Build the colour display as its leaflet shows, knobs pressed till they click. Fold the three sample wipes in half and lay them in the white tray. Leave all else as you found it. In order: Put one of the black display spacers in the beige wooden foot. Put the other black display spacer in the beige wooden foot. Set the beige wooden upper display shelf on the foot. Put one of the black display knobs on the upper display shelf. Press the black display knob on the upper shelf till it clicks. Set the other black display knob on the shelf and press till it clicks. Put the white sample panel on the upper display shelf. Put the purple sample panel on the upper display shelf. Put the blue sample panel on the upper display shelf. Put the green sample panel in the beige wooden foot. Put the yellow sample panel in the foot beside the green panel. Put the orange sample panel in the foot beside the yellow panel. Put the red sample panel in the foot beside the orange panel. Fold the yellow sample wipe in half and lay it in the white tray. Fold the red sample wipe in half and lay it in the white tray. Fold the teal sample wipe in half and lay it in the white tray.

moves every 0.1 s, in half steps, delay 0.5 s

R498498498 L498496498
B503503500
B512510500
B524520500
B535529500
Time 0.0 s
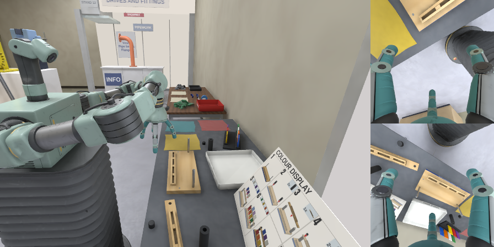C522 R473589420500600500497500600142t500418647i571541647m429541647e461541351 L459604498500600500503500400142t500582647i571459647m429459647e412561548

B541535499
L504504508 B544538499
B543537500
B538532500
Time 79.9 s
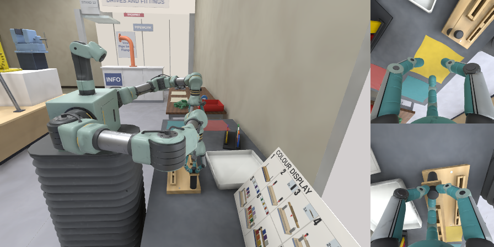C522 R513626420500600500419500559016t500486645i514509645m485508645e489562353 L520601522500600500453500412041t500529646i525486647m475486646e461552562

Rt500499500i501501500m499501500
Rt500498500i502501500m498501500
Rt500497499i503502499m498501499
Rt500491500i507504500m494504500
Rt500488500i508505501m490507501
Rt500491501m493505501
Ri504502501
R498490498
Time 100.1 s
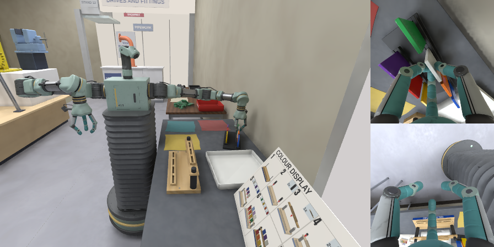C522 R374599467501600500557500582044t500470646i526515647m474515646e305547480 L606635557500600500597500474005t500513647i507494645m493494644e545578595

L484386483e505426487
L467406460500498500500
L449432440501496502500t500486492i496511495m504509496
L434460422500494500500
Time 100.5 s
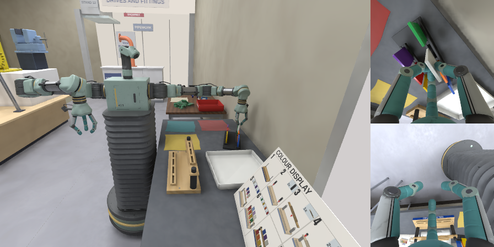C522 R374599467501600500557500582044t500470646i526515647m474515646e305547480 L606621558500600500597500474005t500513647i506495645m493494644e546571595

L426478415500492500500
L423490412
L423494412498492501500
L422496410
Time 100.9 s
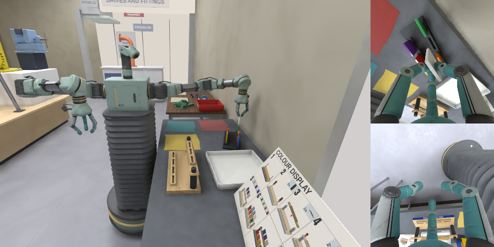C522 R374599467501600500557500582044t500470646i526515647m474515646e305547480 L602603553500600500597500475005t500513647i506495645m493494645e546559594

L422496410498492501500
L422496410t500485492i497511495m503509496
L422496410501492502500
L422496410
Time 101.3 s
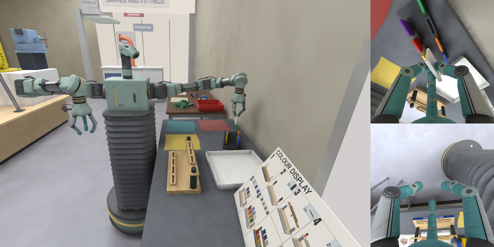C522 R374600466501600500557500582044t500470646i526515647m474515646e305547480 L592601540501600501598500478005t500514647i507495645m493495645e547559592

L422496410500492500500
L421498408498492501500
L422496410498492501500
L422496410498494501500
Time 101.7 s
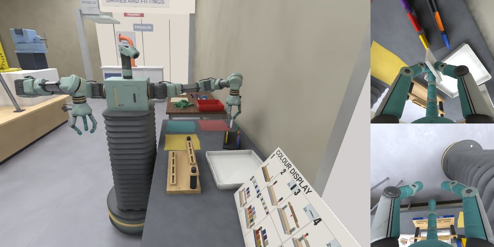C522 R374600467501600500557500582044t500470646i526515647m474515646e305547480 L580601526500600500598500482005t500514647i507495645m493495644e549560587

L422496410500494500500
L421496408500494500500
L421496408500492500500
L422496410498492501500
